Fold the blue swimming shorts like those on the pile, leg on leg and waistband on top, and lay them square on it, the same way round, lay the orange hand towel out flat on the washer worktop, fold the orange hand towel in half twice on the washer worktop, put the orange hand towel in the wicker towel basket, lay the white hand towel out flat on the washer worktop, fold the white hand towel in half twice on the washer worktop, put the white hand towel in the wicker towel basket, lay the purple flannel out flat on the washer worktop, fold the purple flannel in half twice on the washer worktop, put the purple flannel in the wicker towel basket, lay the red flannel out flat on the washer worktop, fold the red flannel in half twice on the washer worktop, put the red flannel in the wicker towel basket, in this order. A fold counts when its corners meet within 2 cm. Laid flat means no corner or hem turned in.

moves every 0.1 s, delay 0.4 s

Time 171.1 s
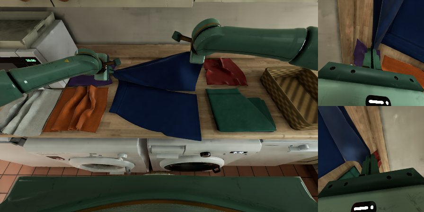C556 R533583381504567574509426567002e592536305 L434614384504575566496566425003e390555291 E500556

R500504498500500500500 L499504497
R499509492498500500500 L499509493
R499512488498500500500 L499511490
R499512487497500500500 L500511489
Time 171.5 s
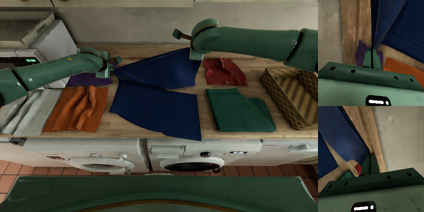C556 R533582387504563577509423563002e590538305 L434614387504574568496568427003e391556292 E500556

R499512487497500500500 L500510489
R499510487497500500500e503500499 L500509489
R499509487497500500500e503499499 L500508489
R499508487497500500500 L499506490
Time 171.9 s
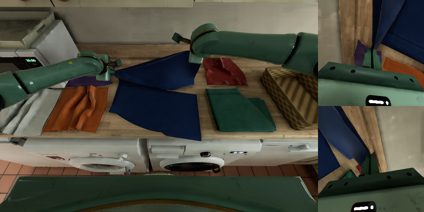C556 R533587384504565576508424565002e591540305 L434618384504573568496568427003e390558290 E500556

R500506488498500500500 L499505491
R500505489498500500500 L499504492
R500504492 L500503494
R499503494499500500500 L499502495
